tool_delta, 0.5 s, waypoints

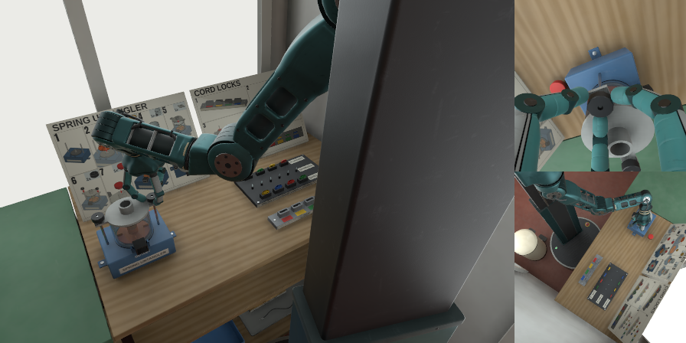R -272 595 688, 0 100 -1, -33 -1 -94, 30, tips 0 -24 151, 20 11 152, -20 12 152. Base. Camera 759, 0 60 80, 100 0 0

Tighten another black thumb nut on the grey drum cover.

R501500500501501374504t500499501i502502501m498501500 B500500500
